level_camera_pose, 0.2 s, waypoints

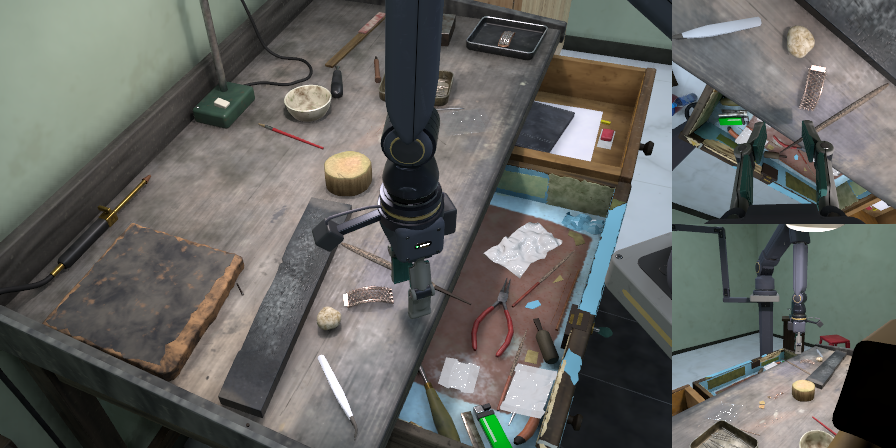R 43 602 504, 0 100 0, -28 0 96, 46. Camera 1373, -5 69 72, 100 8 0
R511650376500600500472500596046

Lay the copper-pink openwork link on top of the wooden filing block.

R503651380500600500483500599045
